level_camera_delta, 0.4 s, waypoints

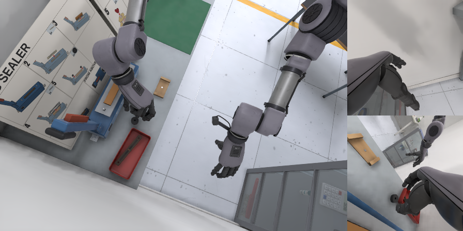R 1 711 216, -14 90 -41, 93 -2 -36, 50, tips 15 14 125, 23 79 126, 5 79 126, -11 40 66, -27 38 59. L 299 777 75, 0 100 0, 10 0 99, 96, tips 15 12 123, 26 -105 124, 5 -106 125, -16 -106 122, -40 -102 103. Base. Camera 774, 17 95 28, 98 -18 0

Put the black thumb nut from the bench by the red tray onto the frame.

R501510499500500501499t500500500i500500500r500500500l500500500 L499500501500500500500 B500500500
